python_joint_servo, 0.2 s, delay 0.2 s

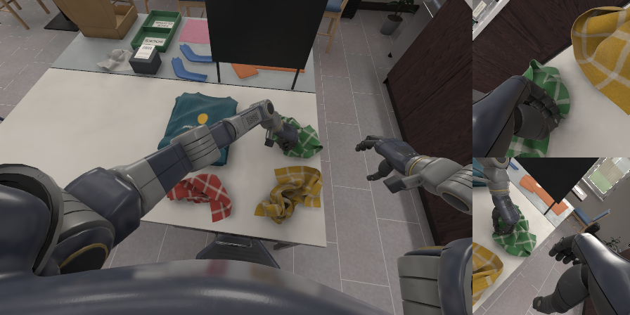R joints 95 98 -122 120 49 -14 37, 402 -327 1022, 17 4 -99, 95 26 17, 73, tips 15 3 124, 21 90 125, 4 90 125, -12 92 122, -27 91 109. L joints -21 57 -46 10 85 -49 -80, 548 -134 816, 0 -3 -100, -9 100 -3, 0, tips 16 -43 122, 21 -56 125, 4 -54 124, -12 -52 122, -28 -54 110. Torso joints 689. Base. Head 8 62. Camera 97 6 1531, 46 7 -88, 14 -99 0
right.servo_j([1.663, 1.715, -2.130, 2.089, 0.859, -0.237, 0.648])
right.gripper.move(0.073)
right.move_thumb(0.015, 0.003, 0.124)
right.move_index(0.021, 0.090, 0.125)
right.move_middle(0.004, 0.090, 0.125)
right.move_ring(-0.012, 0.092, 0.122)
right.move_little(-0.027, 0.091, 0.109)
left.servo_j([-0.371, 1.003, -0.795, 0.172, 1.482, -0.857, -1.403])
left.gripper.move(0.000)
left.move_thumb(0.016, -0.043, 0.122)
left.move_index(0.021, -0.056, 0.125)
left.move_middle(0.004, -0.054, 0.124)
left.move_ring(-0.012, -0.052, 0.122)
left.move_little(-0.028, -0.054, 0.110)
torso.move(0.689)
base.move(0.000, 0.000, 0.000)
head.move(0.141, 1.081)

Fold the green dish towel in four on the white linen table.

right.servo_j([1.665, 1.717, -2.130, 2.090, 0.860, -0.236, 0.648])
right.move_thumb(0.015, 0.002, 0.124)
right.move_little(-0.028, 0.092, 0.108)
left.servo_j([-0.248, 0.980, -0.913, 0.429, 1.416, -0.910, -1.199])
left.move_thumb(0.016, -0.053, 0.118)
left.move_index(0.020, -0.047, 0.122)
left.move_middle(0.005, -0.051, 0.123)
left.move_ring(-0.012, -0.050, 0.122)
left.move_little(-0.028, -0.052, 0.110)
